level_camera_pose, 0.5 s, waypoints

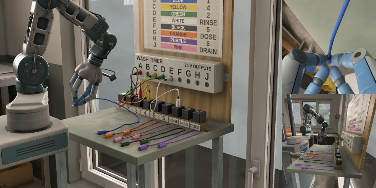R -261 440 1802, -45 89 0, -42 -21 -88, 12, tips 0 -19 156, 19 0 156, 0 12 154, -11 0 154. Base. Camera 523, -1 23 97, 100 2 0
R435610700455589500458479412012t500500500i500500500m500500500r500500500 B500500500

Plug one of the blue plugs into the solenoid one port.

R452600716503598520469520407000t500506497i489500495m500495497r505500497
